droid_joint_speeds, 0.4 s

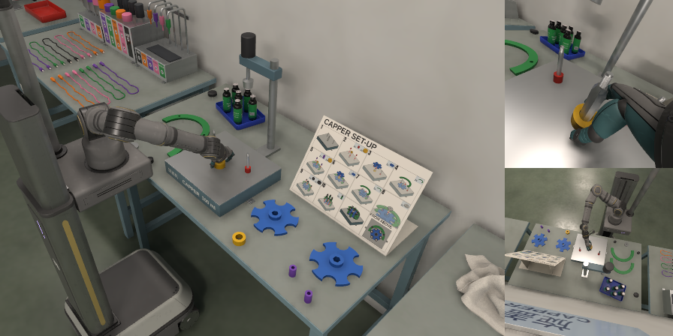R joints 102 61 60 113 -15 27 -40, 395 -198 76, -2 41 -91, 100 1 -2, 52, tips 13 7 104, 20 71 106, 6 73 105. Torso joints 586. Base. Camera -375 -1205 1082, 53 57 -63, 74 -68 1

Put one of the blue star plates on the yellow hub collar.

[0.16, -0.25, 0.25, 0.06, 0.14, 0.19, 0.09, 0.36, 0.000, 0.000, 0.000, 0.000, 0.000, 0.000, 0.000, -0.006, 0.000, 0.000, 0.000, 0.000, 0.000]
